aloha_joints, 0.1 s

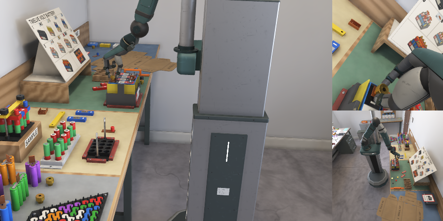R joints -78 35 127 -19 -1, 144 478 954, 1 0 -100, 19 98 0, 8, tips 15 30 124, 16 62 126, 6 45 64. Torso joints 746. Base. Camera -1415 192 1431, 93 3 -37, 5 -100 4
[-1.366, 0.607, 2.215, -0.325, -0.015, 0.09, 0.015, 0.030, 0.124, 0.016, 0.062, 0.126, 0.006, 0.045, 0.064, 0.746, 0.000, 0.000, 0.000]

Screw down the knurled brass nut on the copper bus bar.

[-1.368, 0.606, 2.215, -0.324, -0.014, 0.16, 0.012, 0.025, 0.124, 0.018, 0.066, 0.126, 0.006, 0.045, 0.066, 0.746, 0.000, 0.000, 0.000]
